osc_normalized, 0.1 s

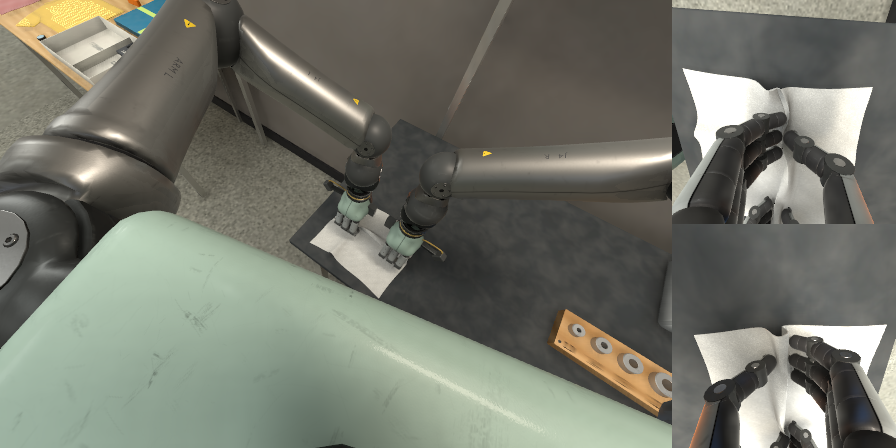R 385 -34 19, -6 2 -100, -97 24 6, 13, tips 0 -18 145, 23 15 147, 0 13 146, -23 14 147. L 423 106 19, -6 2 -100, 97 -24 -7, 0, tips 0 9 144, 23 -6 145, 0 -9 146, -23 -8 146. Base. Camera 113 25 657, 41 17 -90, 39 -92 0

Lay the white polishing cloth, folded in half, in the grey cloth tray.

[0.002, -0.001, 0.001, 0.000, 0.000, 0.000, 1.00, 0.000, 0.000, 0.000, 0.000, -0.018, -0.003, 0.000, -0.015, -0.004, 0.000, -0.013, -0.003, 0.000, 0.000, 0.000, 0.000, 0.000, 0.000, 1.00, 0.000, 0.000, 0.000, 0.000, 0.000, 0.000, 0.000, 0.000, 0.000, 0.000, 0.000, 0.000, 0.000, 0.000, 0.000]
